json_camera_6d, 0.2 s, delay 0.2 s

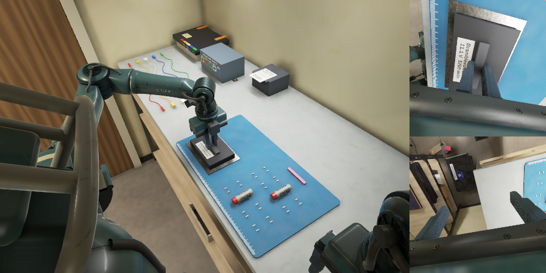R 189 220 317, 10 73 68, -48 -56 68, 110. L 22 25 843, 11 73 67, 87 -40 29, 15. Base. Camera 634, -10 -73 -68
{"right": {"position": [0.189, 0.220, 0.317], "rotation": [-0.871, 0.396, -0.291, -0.480, -0.560, 0.675], "gripper": 0.110}, "left": {"position": [0.022, 0.025, 0.843], "rotation": [-0.476, -0.555, 0.682, 0.872, -0.397, 0.286], "gripper": 0.015}, "base": [0.000, 0.000, 0.000]}

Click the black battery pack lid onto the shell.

{"right": {"position": [0.190, 0.220, 0.318], "rotation": [-0.871, 0.394, -0.292, -0.480, -0.560, 0.676], "gripper": 0.110}, "left": {"position": [0.023, 0.037, 0.854], "rotation": [-0.476, -0.555, 0.682, 0.872, -0.396, 0.287], "gripper": 0.008}, "base": [0.000, 0.000, 0.000]}
